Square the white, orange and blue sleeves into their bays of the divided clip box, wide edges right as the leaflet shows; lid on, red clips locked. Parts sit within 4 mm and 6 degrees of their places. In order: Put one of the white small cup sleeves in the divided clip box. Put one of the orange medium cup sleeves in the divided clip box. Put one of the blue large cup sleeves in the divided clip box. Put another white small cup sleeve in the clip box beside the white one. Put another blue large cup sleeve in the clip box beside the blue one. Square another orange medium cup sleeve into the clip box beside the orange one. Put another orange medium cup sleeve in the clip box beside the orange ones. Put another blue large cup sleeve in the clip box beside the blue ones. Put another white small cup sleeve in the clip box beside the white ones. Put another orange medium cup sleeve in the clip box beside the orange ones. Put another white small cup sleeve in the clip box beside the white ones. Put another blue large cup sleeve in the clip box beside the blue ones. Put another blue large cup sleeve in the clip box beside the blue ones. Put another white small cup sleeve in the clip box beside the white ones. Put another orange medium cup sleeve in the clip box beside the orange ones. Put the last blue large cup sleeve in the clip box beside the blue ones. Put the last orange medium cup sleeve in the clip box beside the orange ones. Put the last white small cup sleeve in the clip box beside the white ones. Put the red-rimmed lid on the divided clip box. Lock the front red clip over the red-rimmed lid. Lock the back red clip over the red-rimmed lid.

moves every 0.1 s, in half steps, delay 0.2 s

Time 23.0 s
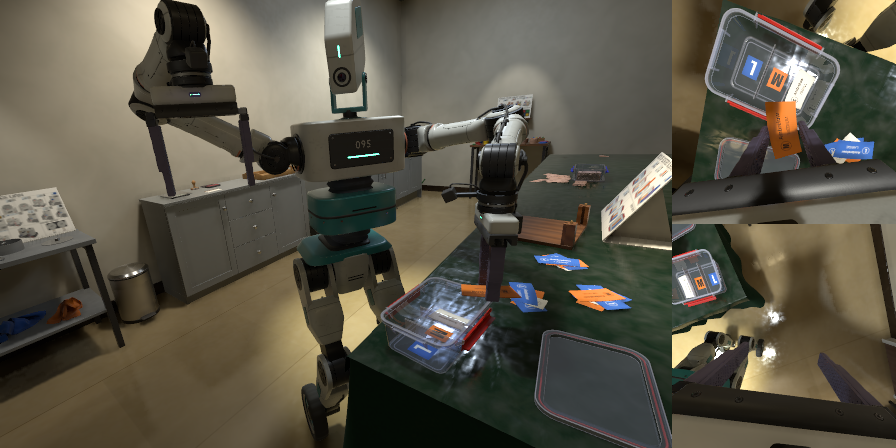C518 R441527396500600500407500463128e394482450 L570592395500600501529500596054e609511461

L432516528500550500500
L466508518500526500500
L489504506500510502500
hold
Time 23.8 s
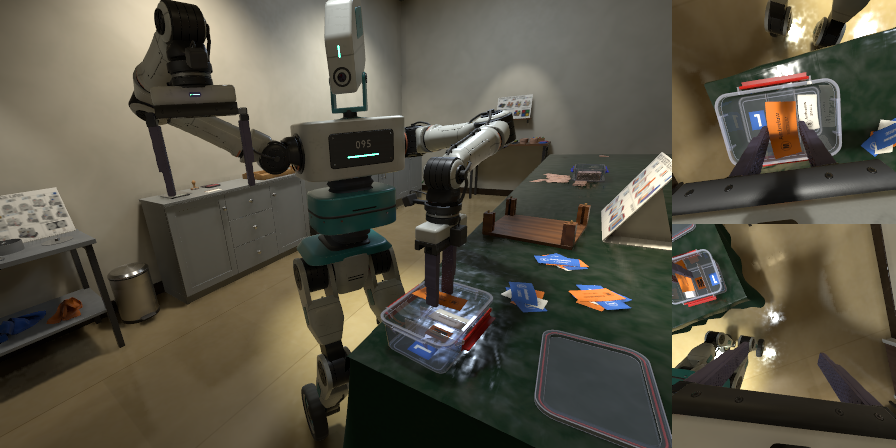C518 R441527396500600500407500463128e394482450 L550596400500600500571500570054e599514455

L498574502
L500544500e493520495
L502520500e496506497
Le496500499
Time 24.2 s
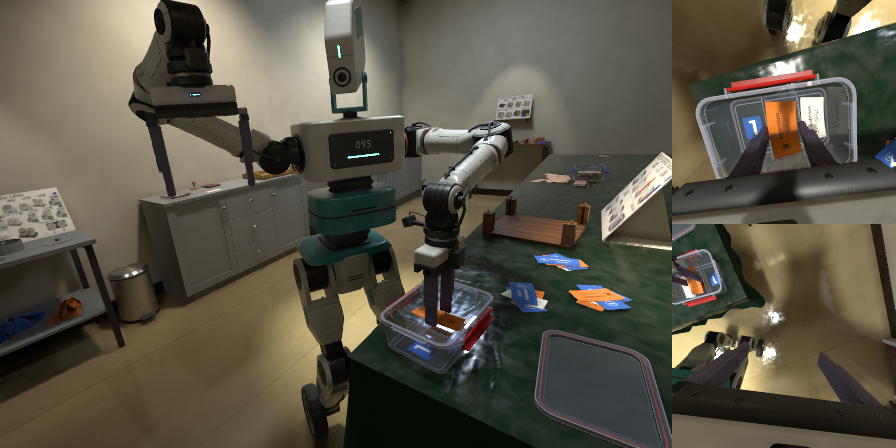C518 R441527395500600500407500463128e394482450 L550610400500600500571500570055e598521454

hold
hold
L500500500500500500510
L500500500500500500503
hold
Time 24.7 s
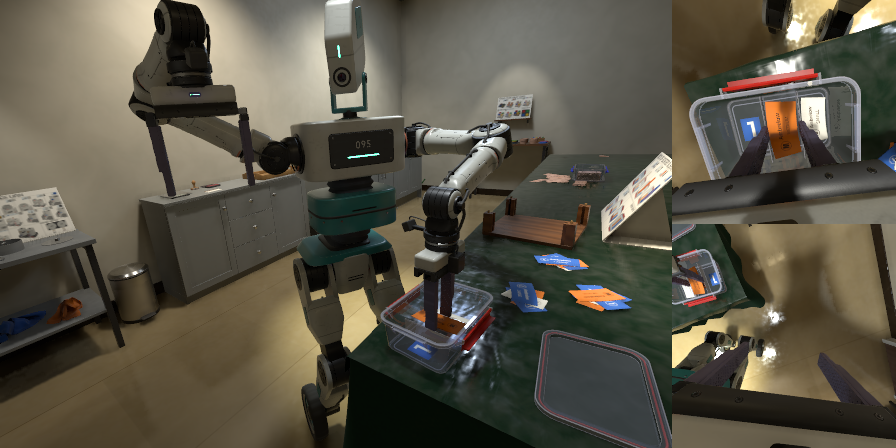C518 R441527396500600500407500463128e394482450 L550611400500600500571500570055e598521454

hold
hold
hold
hold
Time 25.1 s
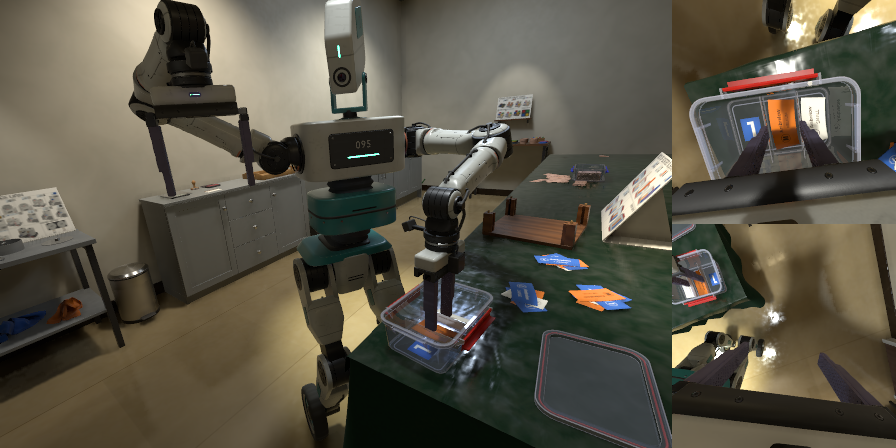C518 R441527396500600500407500463128e394482450 L550611400500600500571500570058e598521454

hold
L500480500
L500458500
L500436498
L506428503500496500511e511456508
L539444522500468500500e537460521
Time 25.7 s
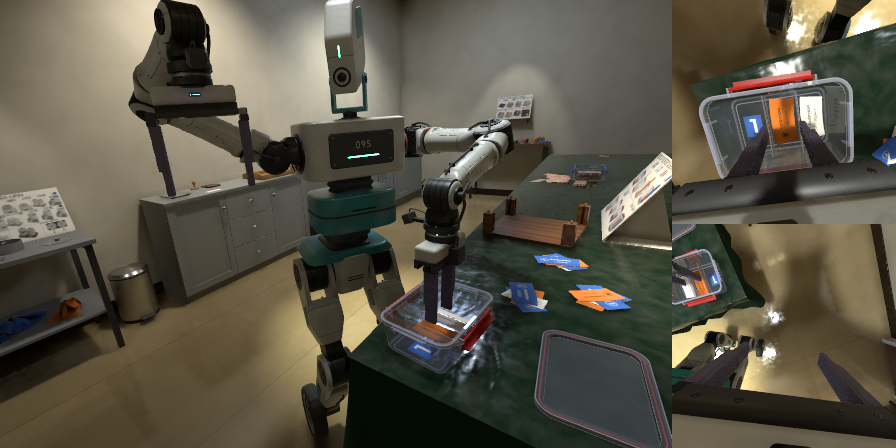C518 R441527396500600500407500463128e394482450 L550604400500600500571500570058e599519454

L578472539502438500500e569468544
L604492552502418500500
L615500559502408500500
L617508561502406500500
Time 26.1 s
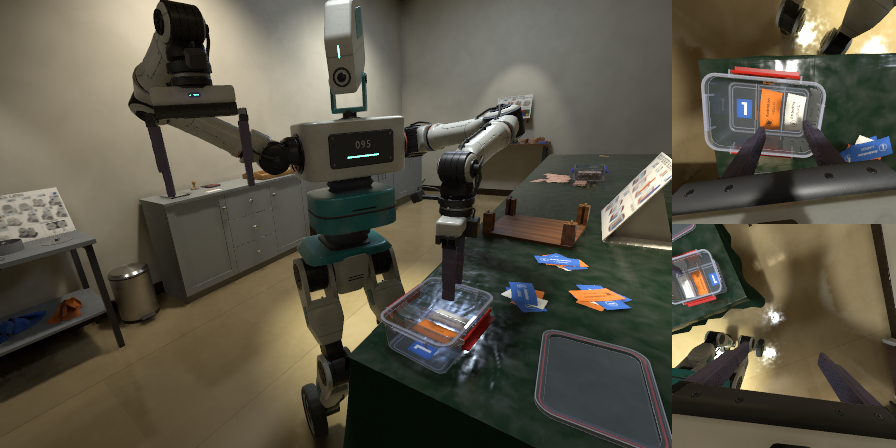C518 R441527396500600500407500463128e394482450 L561594406500600500546501589069e607511460

L617516561502404500500e574494581
L617522561502404498500
L615526560502404498500
L613534560500406500500
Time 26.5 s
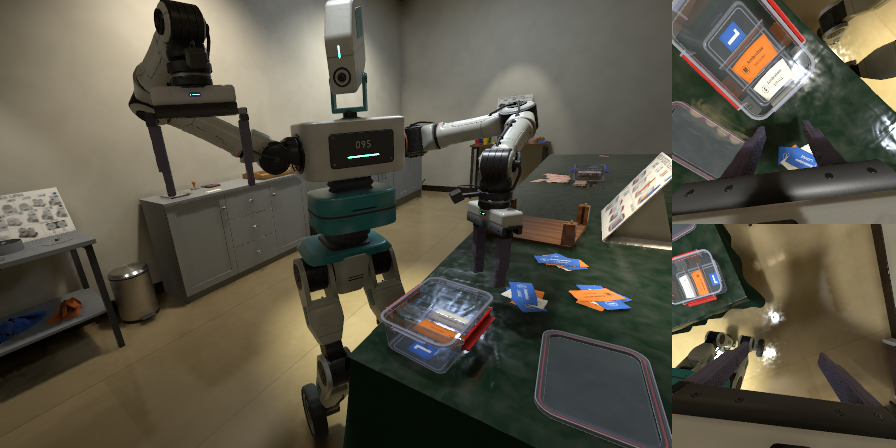C518 R441527396500600500407500463128e394482450 L587597420499600500475500597069e626509477

L607542557500410500500e540516579
L583542544502426498500
L556536529502446498500
L528524515502470500500
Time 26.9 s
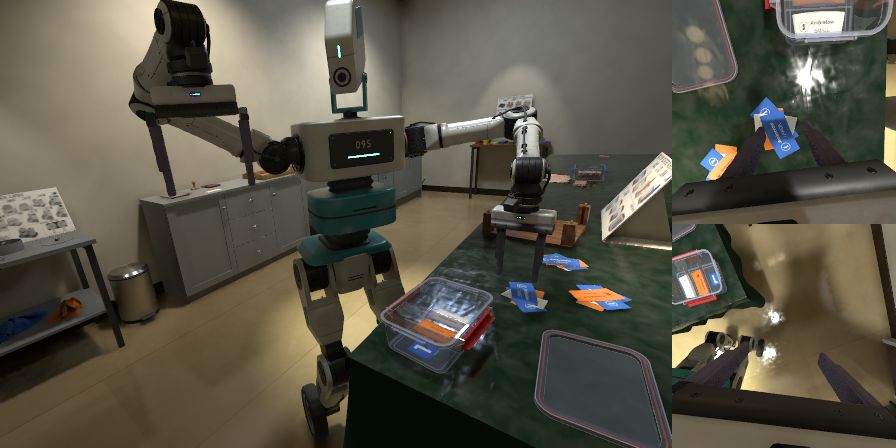C518 R442527396500600500407500463128e394482450 L611605432500600499419500558069e638512496

hold
L502500498
L500500498
hold
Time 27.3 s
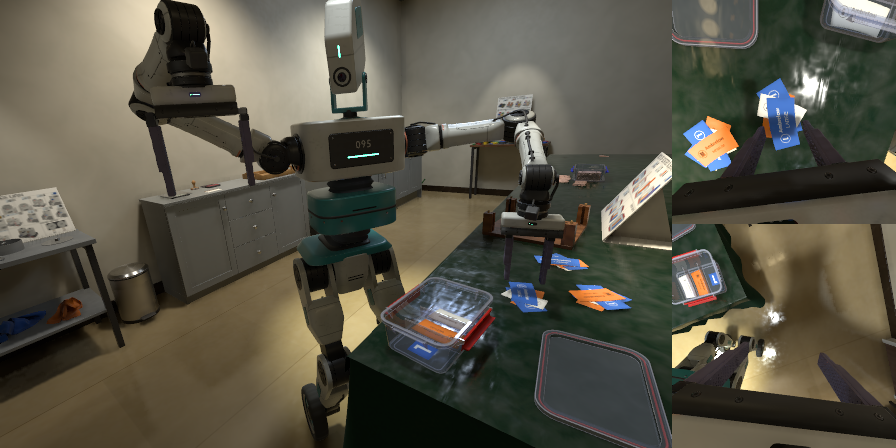C518 R441527396500600500407500463128e394482450 L616609435499600500409499541069e640514501

hold
hold
L502532502
L504560503
L502552502
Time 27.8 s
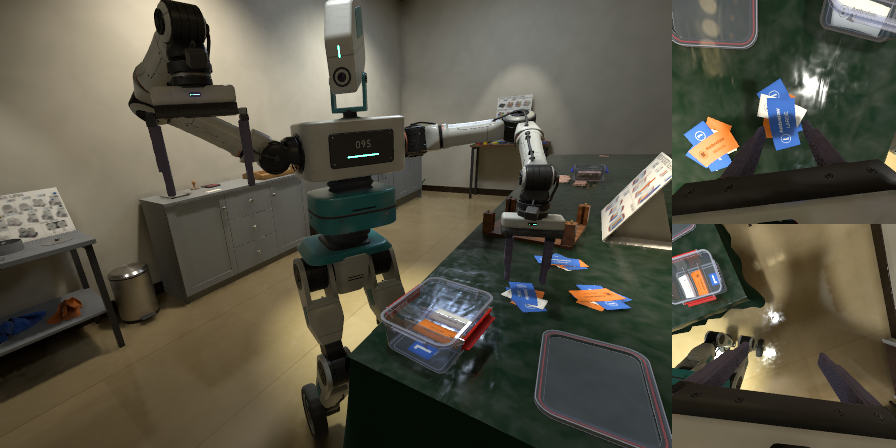C518 R441527396500600500407500463128e394482450 L616609435500600500409500542069e640514501

L500526500498500500500
L500510500
hold
hold
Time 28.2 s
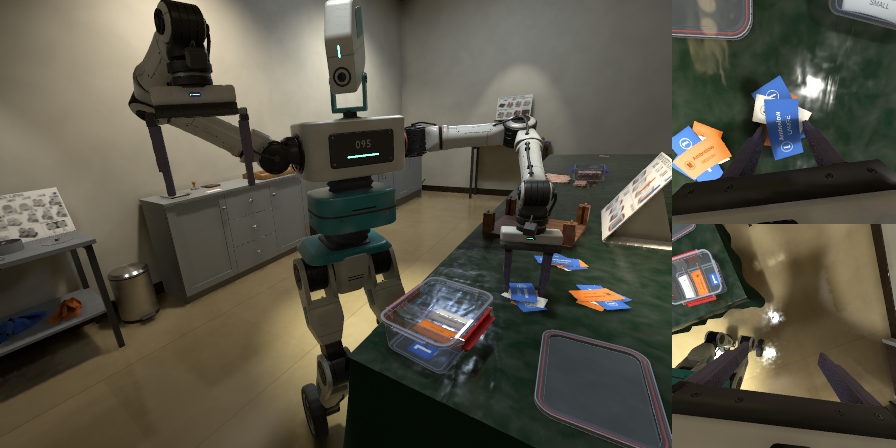C518 R441527396500600500407500463128e394482450 L616618435500600500409500542068e639519499

hold
hold
hold
hold
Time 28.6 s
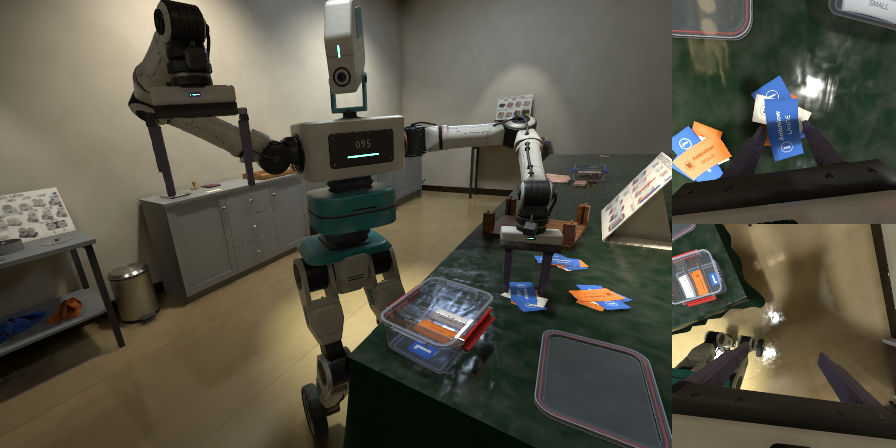C518 R441527396500600500407500463128e394482450 L616618435499600500409499542068e639519499

L500506500500500498492
hold
hold
L502506500
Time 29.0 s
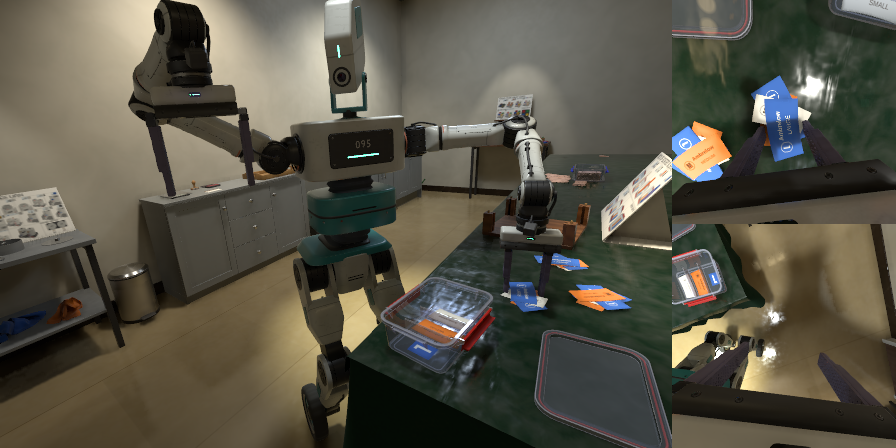C518 R441527396500600500407500463128e394482450 L616618435499600500409499542062e639519499

L502506500500500498495
hold
hold
hold
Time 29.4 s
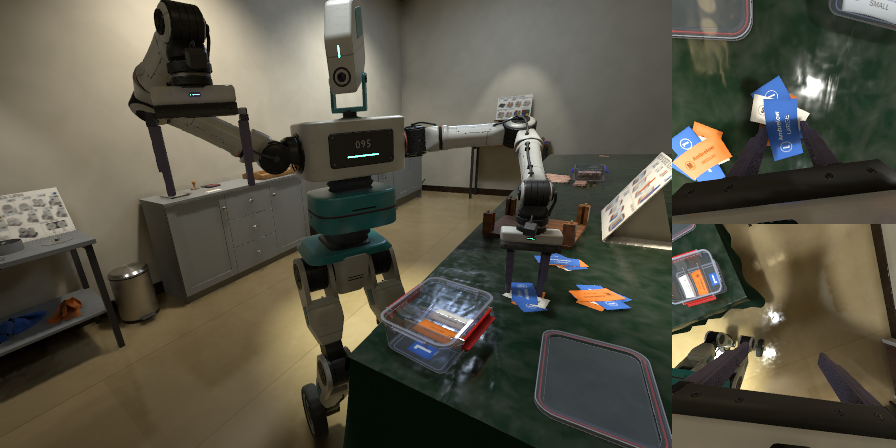C518 R441527396500600500407500463128e394482450 L616618435500600500409500542060e639519499

L500492502500500500490e501490504
L496476497500504500490e500482502
L480450476496522501500
L460432454493544503500
L447428427491560504500
